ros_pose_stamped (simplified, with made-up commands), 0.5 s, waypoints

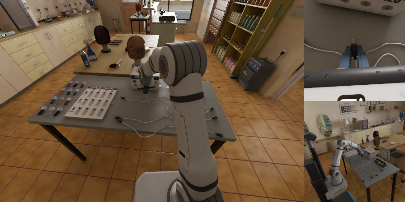R 657 173 78, 35 4 -93, 14 -99 1, 13. Base. Camera 6 148 609, 72 -2 -69, -3 -100 0
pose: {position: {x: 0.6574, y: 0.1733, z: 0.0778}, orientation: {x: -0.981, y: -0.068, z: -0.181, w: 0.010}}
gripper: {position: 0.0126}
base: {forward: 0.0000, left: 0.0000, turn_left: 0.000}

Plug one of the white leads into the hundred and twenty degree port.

pose: {position: {x: 0.6509, y: 0.1515, z: 0.0739}, orientation: {x: -0.980, y: 0.068, z: -0.186, w: -0.016}}
gripper: {position: 0.0001}
base: {forward: -0.0002, left: 0.0000, turn_left: 0.000}
